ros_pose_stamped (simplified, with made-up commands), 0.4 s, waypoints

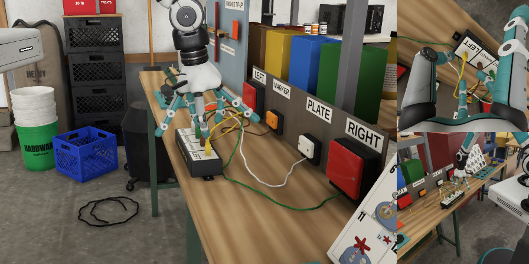R 585 145 120, 16 8 -98, -5 100 8, 62, tips 0 -39 147, 108 -35 134, 23 31 147, -23 31 147, -113 -37 129. Base. Camera 690 -724 413, -13 93 -34, 99 14 0
pose: {position: {x: 0.5849, y: 0.1454, z: 0.1198}, orientation: {x: -0.022, y: 0.995, z: 0.040, w: 0.083}}
gripper: {position: 0.0616}
thumb: {thumb_x: 0.0000, thumb_y: -0.0389, thumb_z: 0.1465}
index: {index_x: 0.1075, index_y: -0.0348, index_z: 0.1340}
middle: {middle_x: 0.0229, middle_y: 0.0310, middle_z: 0.1466}
ring: {ring_x: -0.0229, ring_y: 0.0314, ring_z: 0.1467}
little: {little_x: -0.1127, little_y: -0.0365, little_z: 0.1293}
base: {forward: 0.0000, left: 0.0000, turn_left: 0.000}

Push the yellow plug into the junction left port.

pose: {position: {x: 0.5421, y: 0.1303, z: 0.1835}, orientation: {x: -0.022, y: 0.999, z: 0.015, w: 0.029}}
gripper: {position: 0.0605}
thumb: {thumb_x: 0.0000, thumb_y: -0.0383, thumb_z: 0.1464}
index: {index_x: 0.1112, index_y: -0.0363, index_z: 0.1300}
middle: {middle_x: 0.0231, middle_y: 0.0312, middle_z: 0.1467}
ring: {ring_x: -0.0228, ring_y: 0.0312, ring_z: 0.1467}
base: {forward: -0.0004, left: 0.0006, turn_left: 0.000}
